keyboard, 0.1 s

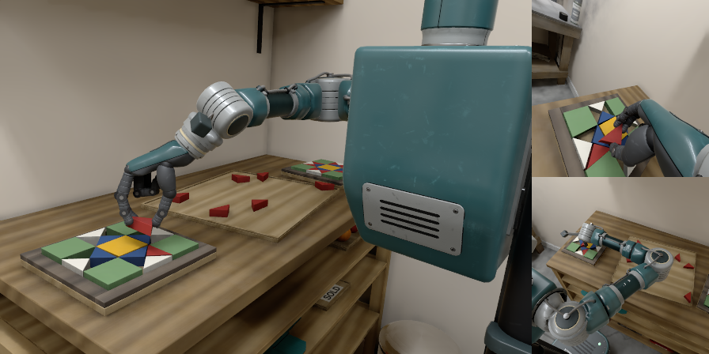R -190 245 621, -11 99 -12, -99 -11 2, 25, tips 15 26 124, 25 67 126, 6 65 125, -10 41 61, -22 41 55. Base. Camera 330, 1 26 97, 100 -5 0

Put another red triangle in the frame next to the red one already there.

> f5 s12 k1 e1 x15
